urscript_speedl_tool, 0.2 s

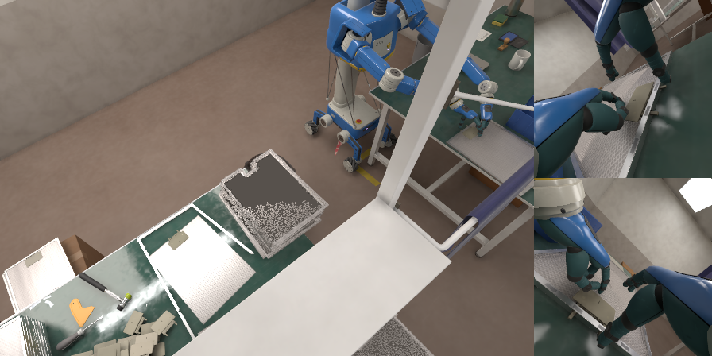R 966 1422 1210, 24 91 -35, 52 -42 -75, 96, tips 16 -5 125, 21 106 124, 4 106 125. L 1047 1470 1239, -3 96 -27, 8 27 96, 0, tips 33 -78 95, 29 -104 123, 5 -40 63. Base. Camera 1470, -7 83 55, 100 8 0

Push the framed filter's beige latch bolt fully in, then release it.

speedl(in_tool([0.000, 0.033, -0.104, 0.00, 0.00, 0.00]), a=5) # right
rq_move(0) # right
set_thumb([-0.002, -0.016, -0.005]) # right
set_index([0.000, 0.000, 0.000]) # right
set_middle([0.000, 0.000, 0.000]) # right
speedl(in_tool([0.007, -0.024, -0.111, 0.00, 0.00, 0.00]), a=5) # left
rq_move(255) # left
set_thumb([0.000, 0.000, 0.000]) # left
set_index([0.001, 0.007, 0.000]) # left
set_middle([0.000, 0.000, 0.000]) # left
set_base([0.000, 0.000, 0.00])
